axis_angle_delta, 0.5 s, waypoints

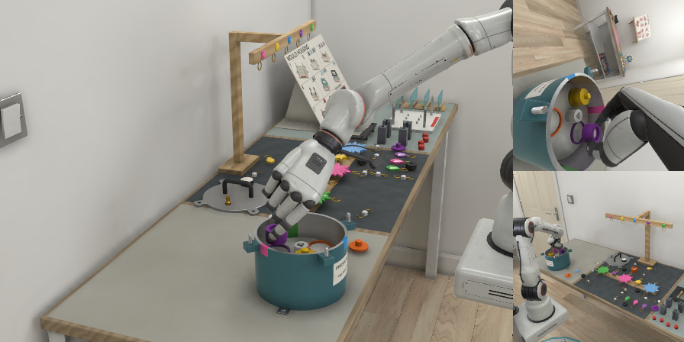R 518 397 133, 55 12 -83, -21 98 0, 22, tips 21 35 176, 21 93 178, 9 64 88, -14 61 80, -31 59 72. Base. Camera -49 1576 790, 43 -82 -37, -89 -45 -3

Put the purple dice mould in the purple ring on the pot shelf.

position: 0.1 -0.2 0.0; gripper: 0.7; thumb: 0.2 1.7 -0.4; index: 0.2 -1.5 -0.4; middle: 0.0 0.0 0.0; ring: 0.0 0.0 0.0; little: 0.1 0.0 0.0
base: 0.0 0.0 0.0
